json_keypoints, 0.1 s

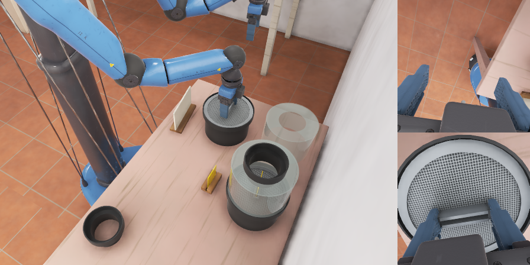R 480 78 925, 0 2 -100, -17 -98 -2, 67. L 478 418 1038, 0 0 -100, 0 -100 0, 94. Base. Camera 634 -690 1728, -21 60 -77, 94 33 0
{"right": {"points": [480.0, 75.5, 1045.4, 487.5, 120.7, 926.3, 472.5, 35.1, 924.6]}, "left": {"points": [477.6, 418.0, 1158.0, 477.7, 361.0, 1038.0, 477.7, 475.0, 1038.0]}, "base": [0.0, 0.0, 0.000]}

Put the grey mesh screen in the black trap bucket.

{"right": {"points": [479.0, 77.7, 1038.1, 485.3, 114.9, 918.4, 472.5, 42.6, 917.8]}, "left": {"points": [477.4, 417.5, 1158.2, 477.6, 360.6, 1038.2, 477.6, 474.6, 1038.3]}, "base": [-0.1, 0.0, 0.000]}
